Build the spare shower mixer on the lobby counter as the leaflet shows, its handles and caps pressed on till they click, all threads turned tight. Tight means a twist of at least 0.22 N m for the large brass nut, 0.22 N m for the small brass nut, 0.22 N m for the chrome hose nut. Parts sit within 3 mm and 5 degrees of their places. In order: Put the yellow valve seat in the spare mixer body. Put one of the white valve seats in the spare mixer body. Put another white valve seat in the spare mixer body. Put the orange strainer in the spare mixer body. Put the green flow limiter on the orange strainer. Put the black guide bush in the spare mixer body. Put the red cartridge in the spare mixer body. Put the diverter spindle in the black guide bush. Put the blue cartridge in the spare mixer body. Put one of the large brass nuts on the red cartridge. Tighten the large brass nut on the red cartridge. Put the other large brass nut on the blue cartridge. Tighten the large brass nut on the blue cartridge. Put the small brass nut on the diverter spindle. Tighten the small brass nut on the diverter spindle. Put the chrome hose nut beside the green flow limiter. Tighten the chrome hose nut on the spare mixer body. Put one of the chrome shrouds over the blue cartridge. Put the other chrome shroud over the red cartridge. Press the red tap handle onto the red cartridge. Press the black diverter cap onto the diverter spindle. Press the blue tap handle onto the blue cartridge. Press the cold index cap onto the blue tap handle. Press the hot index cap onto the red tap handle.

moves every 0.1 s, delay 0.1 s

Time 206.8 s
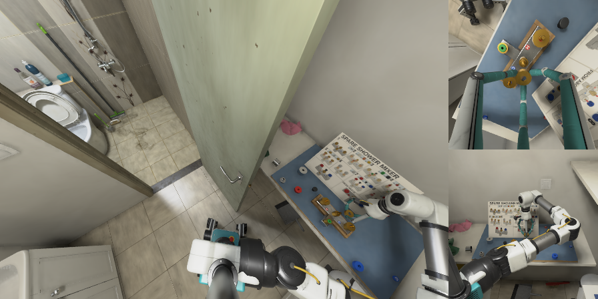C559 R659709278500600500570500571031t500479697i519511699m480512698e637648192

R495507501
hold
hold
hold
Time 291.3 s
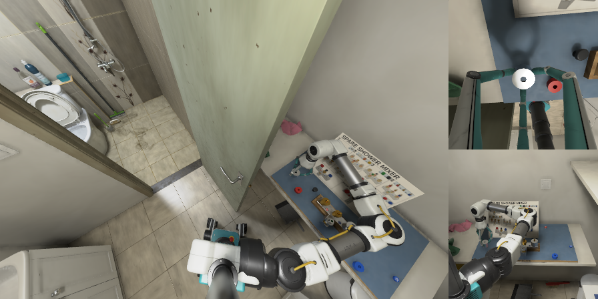C559 R616726340500600499498499400044t500472698i524514699m474514699e642655255

R499489498500503500500
R502479495500507500500i466481487m535481486
R510465483501514499500
R520458469500520499500
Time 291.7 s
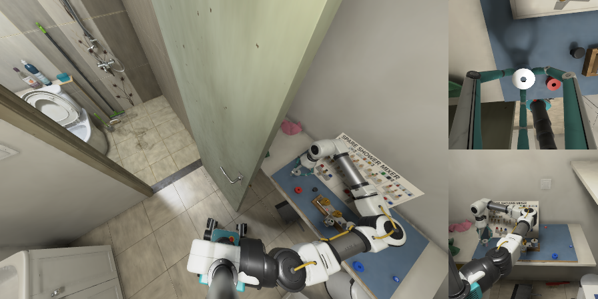C559 R617722339500600499492499400044t500472698i524514699m474514699e642654254

R530456453501526500500
R538460442500529500500
R543464435500531500500
R545468432499532500500t500520495i464486487m536484487
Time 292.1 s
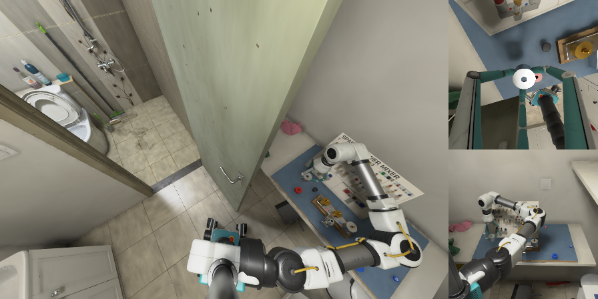C559 R628709323500600500464500407043t500474697i526512699m474513699e645652237

R545471432500532500500
R544476433500531500500i464487487m535485487
R538489441500529500500t500518495i465488488m534485488
R531504451499525500500i466488488m534486488
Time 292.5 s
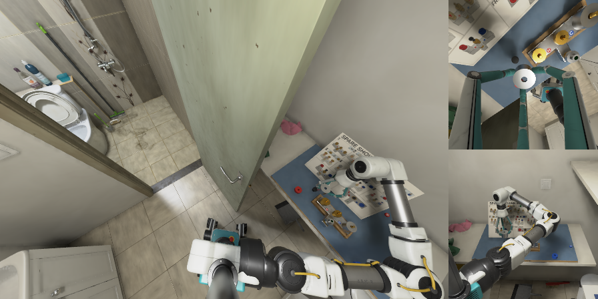C559 R642702303500600501434501425043t500474697i526513699m473514699e644653217

R519515468499518500500t500517496i467488489
R510519483499511499500t500516496m533486488
R503514493499506499500i467489489
Ri467490489m533487489
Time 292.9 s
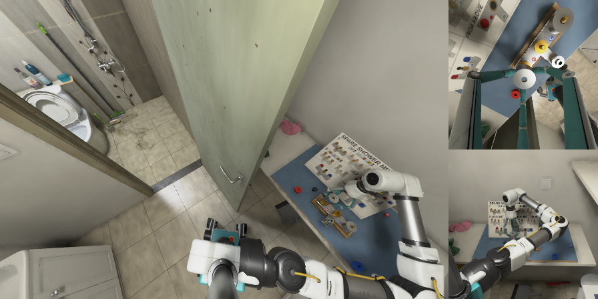C559 R647707295500600500423500436044t500474697i526513699m473514699e643653208

hold
R499500499500500500500t500514496m533488489
Rt500514497i468490490m533489489
Rt500513497i469490490m532489489
R499500499t500512497i469491490
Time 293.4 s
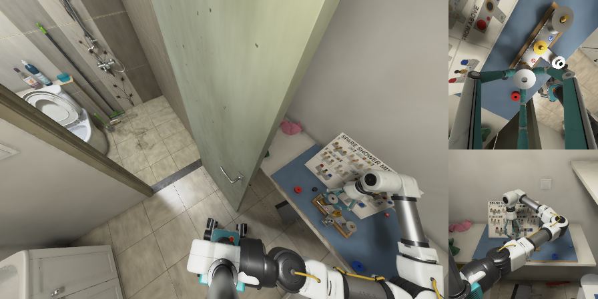C559 R647708295500600499422500437044t500475698i525514699m473515699e643653208

R499505499t500511497i470491490m531489490
R498511499t500510498i471492491m530490491
R498519499t500509498
R498525500501500500500m530491491
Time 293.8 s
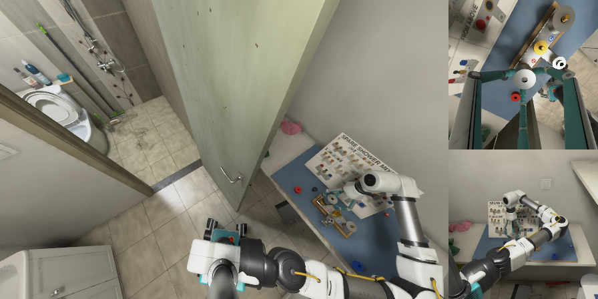C559 R647710295500600499422500437044t500475698i525515699m473515699e643653208

R499528500t500508498i472492491m529491491
R499529499i472493491e499504495
R499524499
R499519499
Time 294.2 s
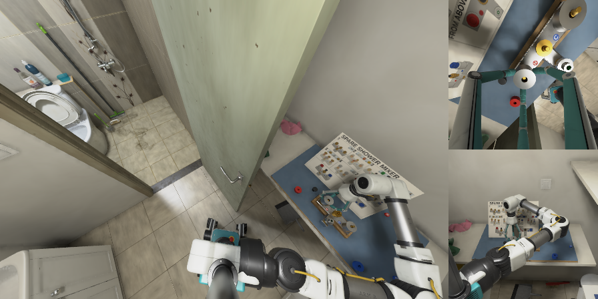C559 R647719295500600500422500437044t500475698i525515699m473515699e642654206

Ri471492491m530491491
R498505499i470492491
hold
Rt500508499m530492491
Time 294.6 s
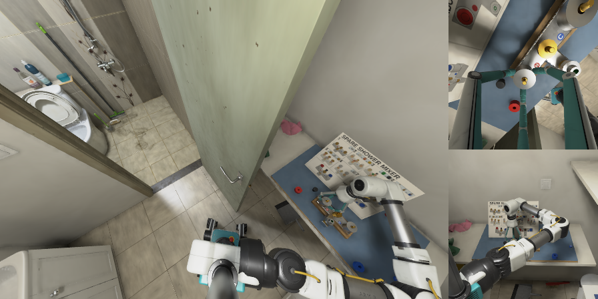C559 R647722295500600500422500437044t500474698i525515699m473515699e642654206

Ri470493491
hold
R499499499t500506499i472494492m529493492
hold
Rm529493491
hold
R499499499
hold
Rm529493491
hold
Rt500505499i475491492m527491492
Rt500502499i487497497m514497497
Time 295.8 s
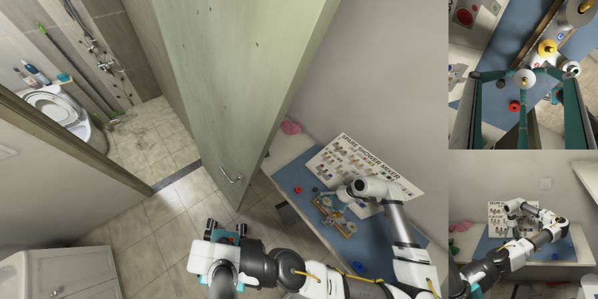C559 R647722295500600500422500437044t500474699i525515699m473515699e642654205

R498500499t500500499i500501500m500501500
R498501499t500499500i500501500m499501500
Rt500498500i501501500m499501500
Rt500498500i501501500m499501500
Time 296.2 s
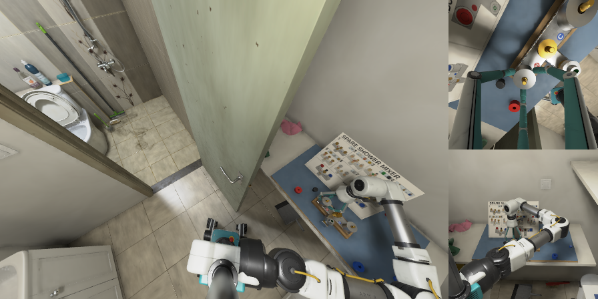C559 R647723295500600500422500437048t500472698i527515699m471516699e642654205

Rt500497500i502502500m498501500
R499491499t500493501i504503500m495503500
R499481499t500493501m497502500
R488474507500499500500m499501500
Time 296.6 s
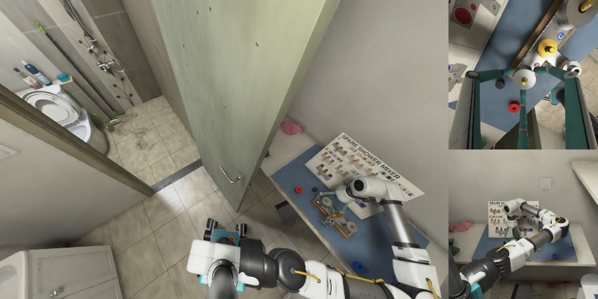C559 R647721294500600500422500437059t500465699i531518699m468519699e642654205

R471474518500498500500
R452485531500496500500
R437501541500495500500
R433515543500495500500
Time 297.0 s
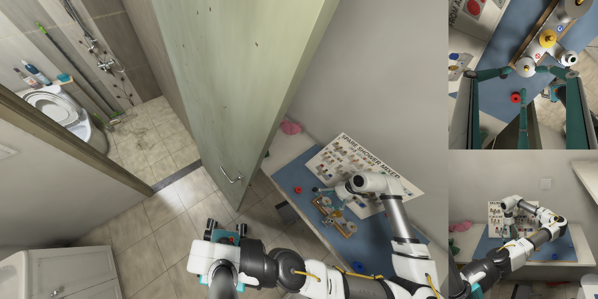C559 R639715301500600500424500435060t500464699i532518699m468519699e644653214

R436524541500495500500
R450526531500496500500
R467525520t500512498i485491497m515491497
R483519509t500502500i498499500m502499500
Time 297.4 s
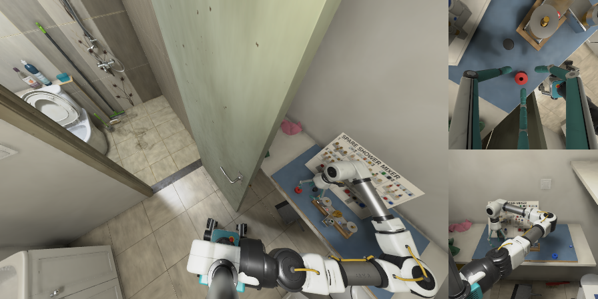C559 R620724313501600500428500431052t500467699i528516698m472516698e645655229

Rt500507499i492495499m508495499
R497504500t500496501i505503502m495503502
Ri504502501
hold
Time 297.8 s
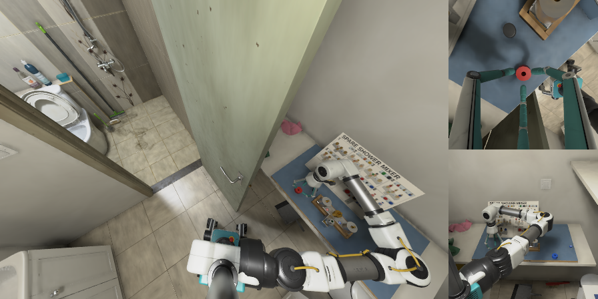C559 R618727315500600500428500431050t500468699i527516699m473516699e645655230

hold
R499500499
R498508499
R498516499500499500500t500502500i498499500m503498500
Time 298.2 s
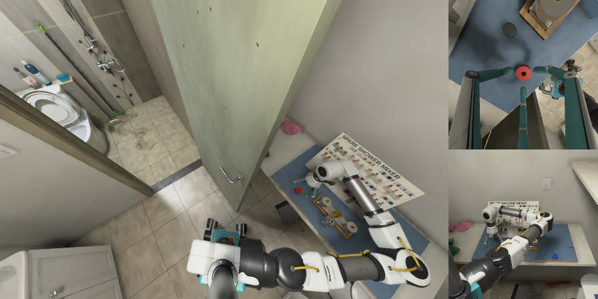C559 R618728314500600500428500431053t500467699i528516699m472516700e645655230

R498521499t500504500i496498500m505497500
R498521499t500504500i496498500
R498515499500500500500t500504500i496498500m505497500
Rt500504500i496498500
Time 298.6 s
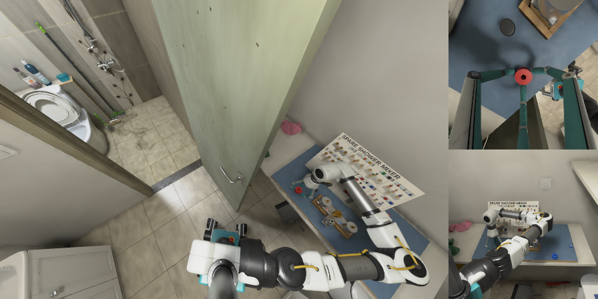C559 R618734314500600500428500430042t500472699i524514699m477513700e645656230

Rt500501500i499500500m501499500
Rt500507498i490494497m510494497
Rt500518495i477487492m524487491
R499497499t500528490i465480485m535480484
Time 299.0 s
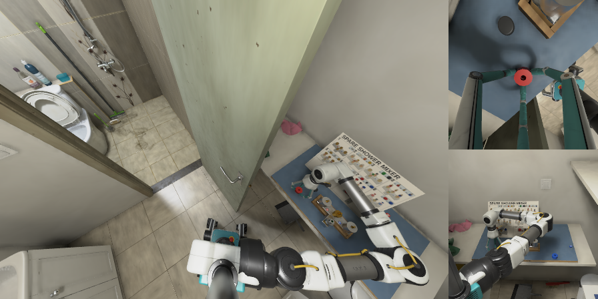C559 R618735314500600500428500430034t500476698i521512699m480511699e645656230

R499491499t500526491
R499485499t500522493i469481487m530483487
R499482499t500520494i471481488m529485488
R499482499t500519494i472482488m528485488
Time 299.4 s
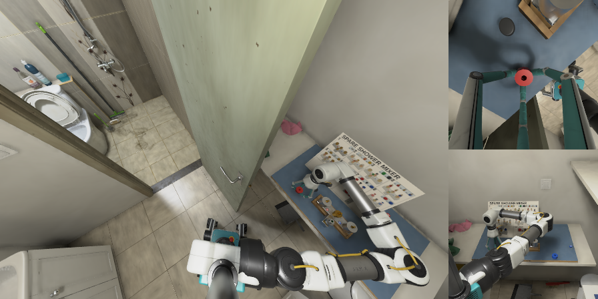C559 R618732314500600500428500430033t500477698i521513699m481510699e645656230

R499487499i473483489m528486489
Rt500518494m527486489
Rt500519494i471482488
hold
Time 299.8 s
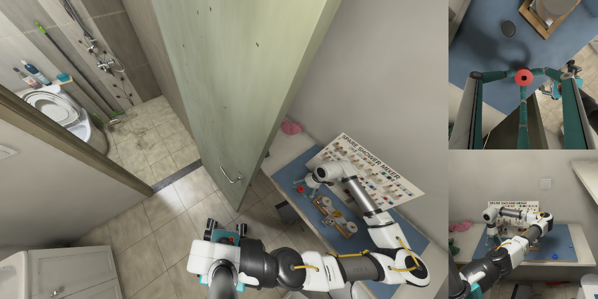C559 R618729314500600500428500430033t500477698i521513699m481511699e645656230

Ri470482488m529485488
R498498500
R499496499
R501488497
R507478494
R521466485
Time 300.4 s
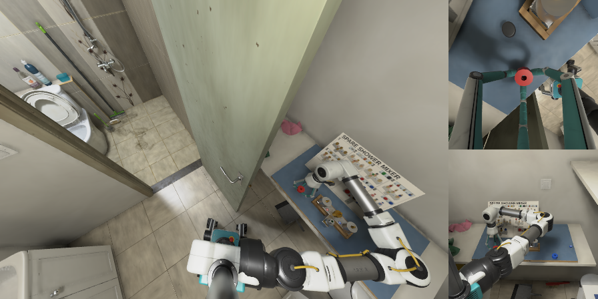C559 R618726314500600500428500430033t500477698i521513699m481511699e645655229

R536458474i471482488m528486488
R550454464
R558454459
R558463459i469482487m529486488
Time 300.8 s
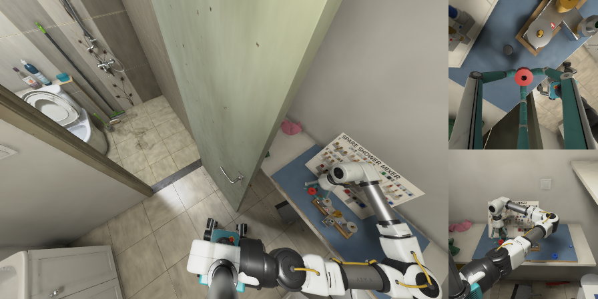C559 R632713305500600500428500430033t500477698i521513699m481511698e645653217

R553474463e495501463
R538491472e496504473
R522504483
R509508492
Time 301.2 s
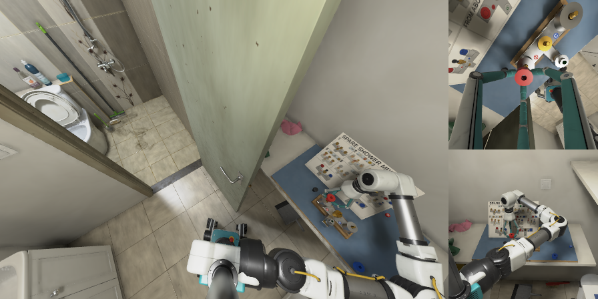C559 R646708295500600500428500430033t500477698i521513699m482511698e643653208

R502506497
hold
hold
hold
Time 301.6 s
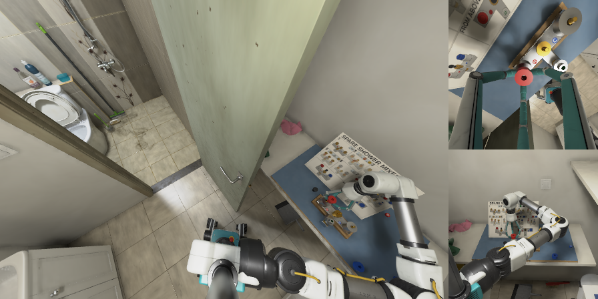C559 R647710295500600500428500430033t500477698i521513699m482511698e642654207

R497504499
R497510499
R497514499
R498513499
R498509499
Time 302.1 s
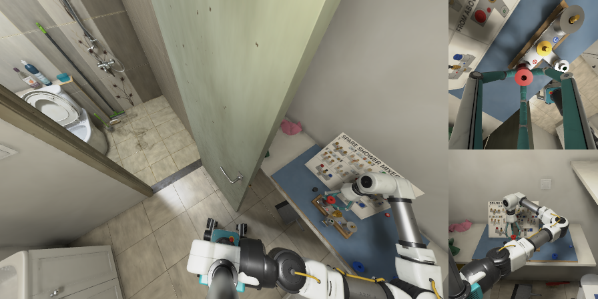C559 R646713295500600500428500430033t500477698i521513699m481511698e642654207

R499504499
hold
hold
hold
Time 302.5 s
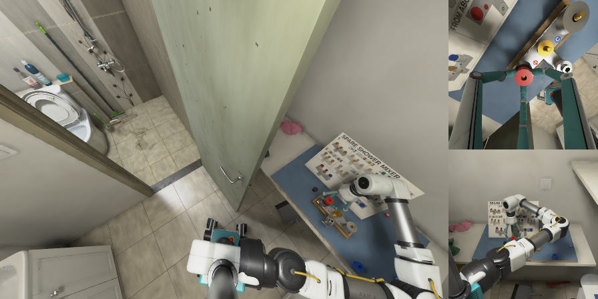C559 R646715295500600500428500430033t500477698i521513699m481511698e642654206

hold
R499500499
R499501499
R499503499
R499505499
R499508499
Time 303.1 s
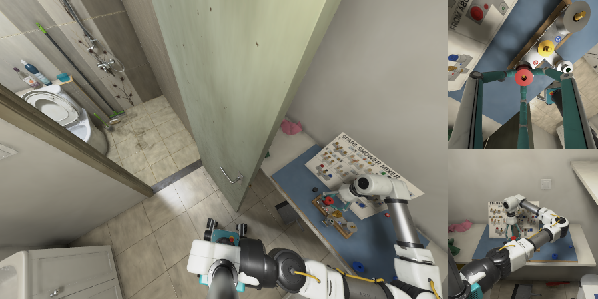C559 R647716295500600500428500430033t500477698i521513698m481511698e643654206

R499512499
R499516499t501520494i468482486m531486488
R499517499t500524492i467481486m531482486
Rt500528490i463479484m535479483
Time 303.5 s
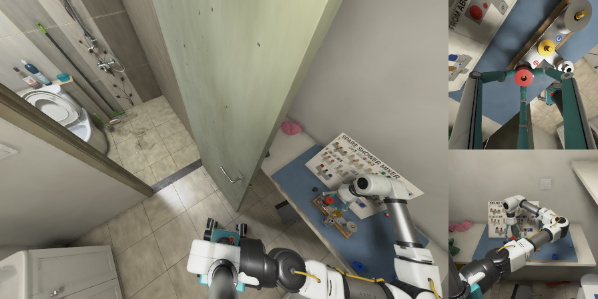C559 R648717296501600501428501430033t500477697i522512697m482510697e644654207

R500510499t500531488i458476481m539477480
R500503499t500535486i454474477m543475477
R500498499t500537486i452473476m545474476
R500495499t500538485i451472475m547474475
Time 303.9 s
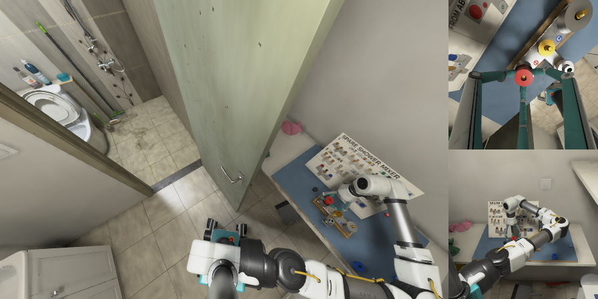C559 R647717295500600500428500430032t500478697i521512697m482510697e644654206

R500494499t500537485m547474474
hold
Rt500535486i453472475m546474474
R499495498i453472476m545474476
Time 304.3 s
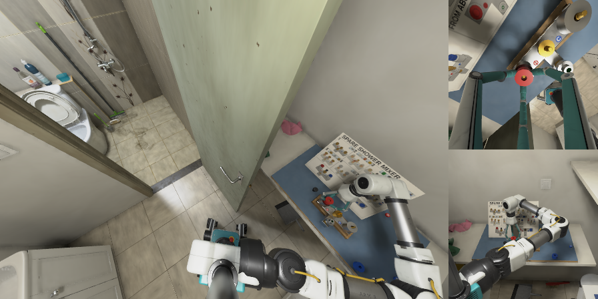C559 R647716295500600500428500430032t500478697i521513698m482510698e643653206

Rt500534487i454472477
hold
Rt500533487i455473477m544475476
Rt500533488i456474478m543476477
R498498499
hold
R498498499500500500500
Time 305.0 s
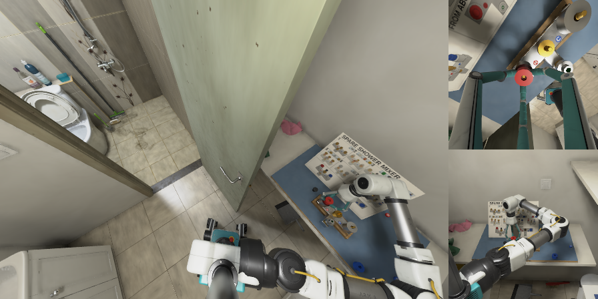C559 R646716295500600500428500430032t500478697i521512698m482510698e642653206

hold
hold
hold
hold
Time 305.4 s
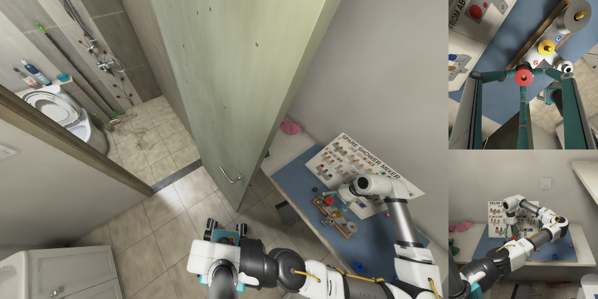C559 R646716295500600499428499430032t500478697i521512698m482510698e642653206

hold
Rt500531489i458476480m540477480
R499497499t500515496i479488493m520489493
R500495499501501500500t500499500i500500501m500500501
Ri501500500m499500500
R500494499t500499500i501501500m499500500
R499488499t500499500i501501499m500500499
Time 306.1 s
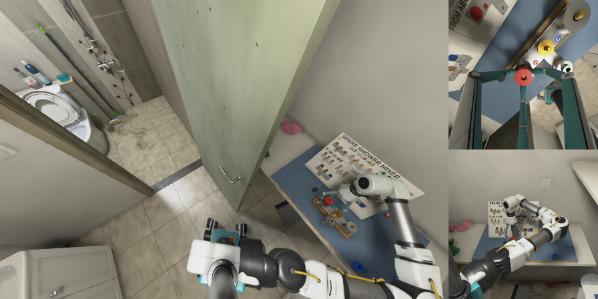C559 R646716295500600500428500431038t500475697i524514699m479511699e642653206

R498481501500504500500t500501499i499499499m502499499
R496474514500514500500m503499499
R494475529500526500500t500502500i498499500m503499499
R492493545500537500500t500499502i500500501m497502501
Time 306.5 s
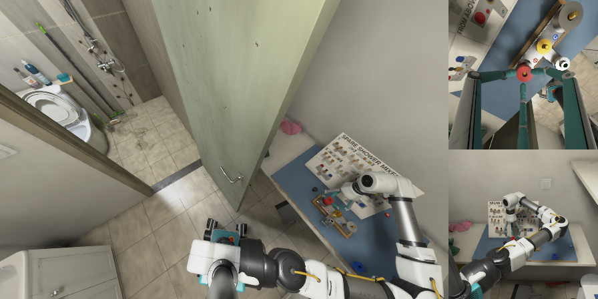C559 R646709300499600500418500443034t500477697i522513698m481511698e643653211

R491515553499542500500t500497502i501501501m496503501
R492534546500541500500m496503501
R494542533500536499500t500498501i501501501
R496538517501526499500t500498501m498501501
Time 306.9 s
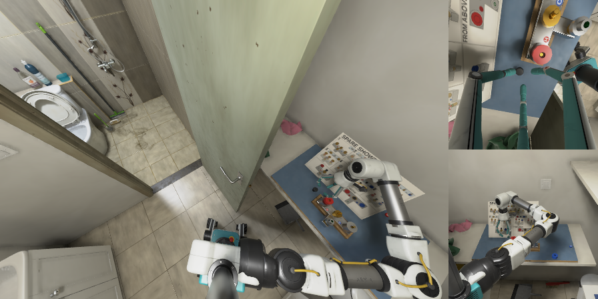C559 R644716312499600500402499479041t500473699i524514699m477514699e645654224

R497529507501516499500
R498517502501508500500
hold
hold
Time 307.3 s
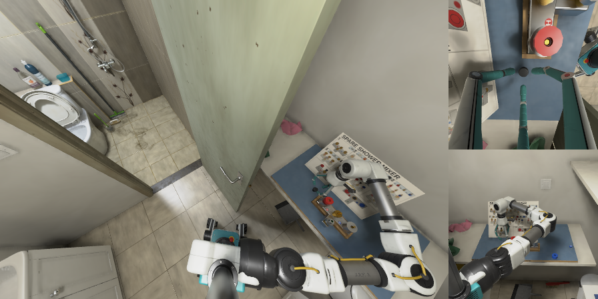C559 R644724315500600500400500493043t500472700i524514700m476514700e645655225

hold
hold
R498507498t500503499i496498499m504498499
R498516498t500508498i490494497m511494497
R499522498t500504500i496497500m504498500
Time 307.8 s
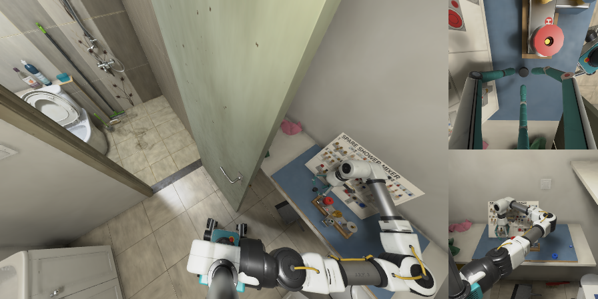C559 R644725315500600500400500493038t500474699i522513699m478513699e645655225

R499521498t500503501i498498501m502498501
R499514499t500502501i499499501m502499501
Rt500504500i497499500
Rt500507498i491495497m509495497
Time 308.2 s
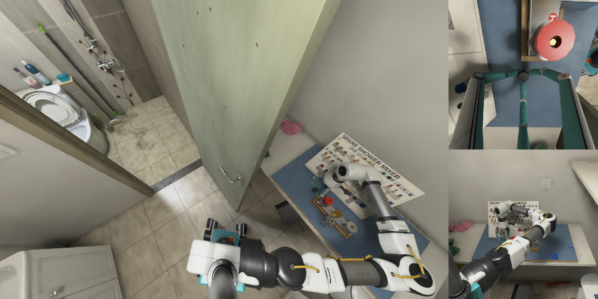C559 R644732314500600500400500493026t500480699i517510699m484510699e645655225

Rt500516494i480488492m520489492
Rt500524491i469482486m531482486
R499498499t500524491i468482485m531482485
R499492499m531482485
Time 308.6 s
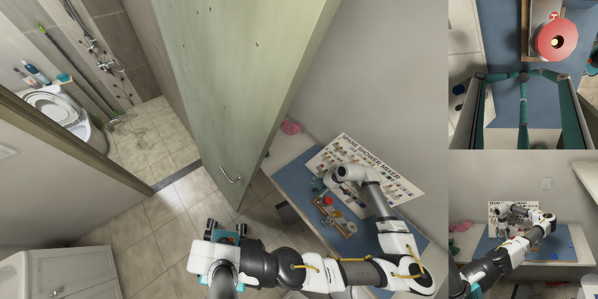C559 R644732314500600500400500493020t500484698i515508698m486508698e645655225

R499486499m530483485
R498481499t500522492m530483486
R498481499i470482486
R498486499
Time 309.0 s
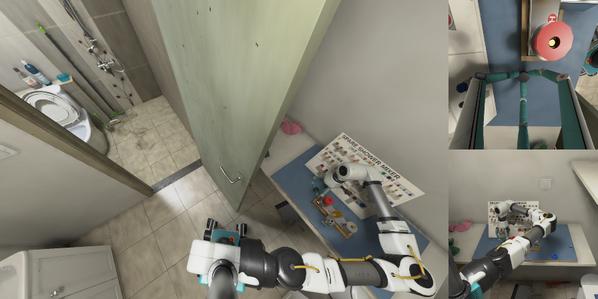C559 R644729314500600501400500493020t500484698i514509698m486508698e645655225

hold
hold
hold
Rt500521492i470483486m529484486
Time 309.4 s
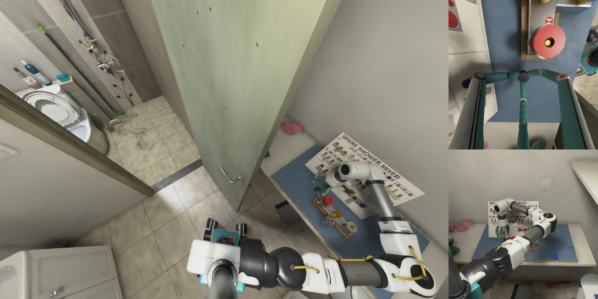C559 R644726314500600500400500493020t500484698i515508698m486508698e645655225

hold
R499497499
R499488499500497500500t500522492i468482485m531483485
R499475499500494500500
R500454496500488500500i468481484
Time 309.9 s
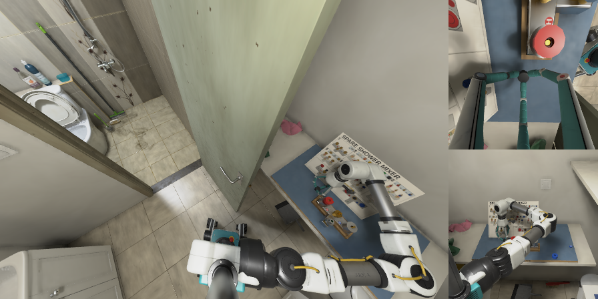C559 R644724314500600500400500491020t500484698i515509698m486508698e645655225

R502437490500482499500
R509433472500477499500
R517440451499475500500
R525460431499473500500e494498444
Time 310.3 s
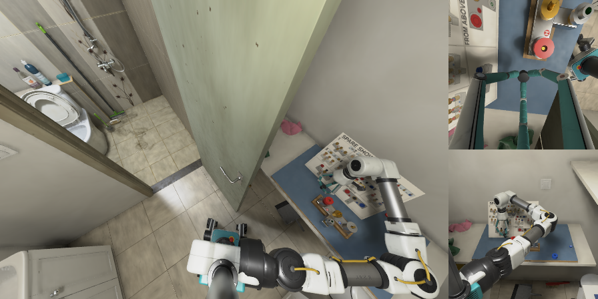C559 R646705308500600500405500470020t500484698i515509698m486508698e645653220

R529479421499473500500e489502432
R528498424500475500500e485506430
R523510433500478500500e483506438
R516518454499484500500
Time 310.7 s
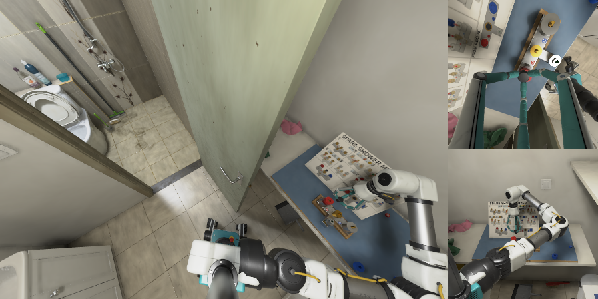C559 R655701285500600501417500445020t500484698i515509698m486508698e641653200

R508520473499489500500
R503515488
hold
hold
